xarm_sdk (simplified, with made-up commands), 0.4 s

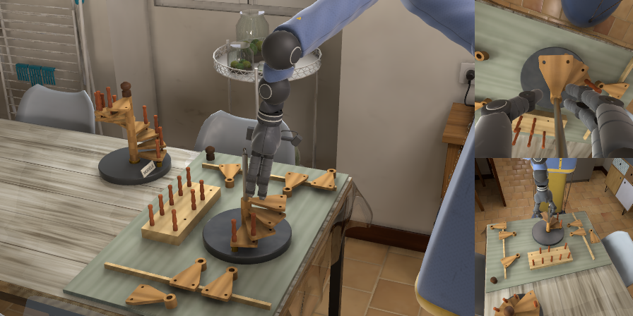R 669 -47 920, 11 10 -99, -44 90 5, 40, tips 0 -32 177, 15 30 178, -15 30 178. Base. Camera -166 1087 1735, 55 -69 -46, -79 -61 -3
arm.set_servo_cartesian([668.6, -47.2, 920.1, 177.4, 8.3, -154.0])
arm.set_gripper_position(222)
arm.move_thumb(0.0, -31.9, 176.7)
arm.move_index(15.2, 30.4, 178.3)
arm.move_middle(-15.2, 30.1, 177.8)
base.move(0.0, 0.0, 0.0)

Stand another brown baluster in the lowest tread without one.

arm.set_servo_cartesian([688.3, -107.6, 922.8, 178.3, 5.3, -145.5])
arm.set_gripper_position(223)
arm.move_thumb(0.0, -32.0, 176.6)
arm.move_index(15.2, 30.0, 178.4)
arm.move_middle(-15.2, 29.4, 177.7)
base.move(0.1, 0.1, 0.1)
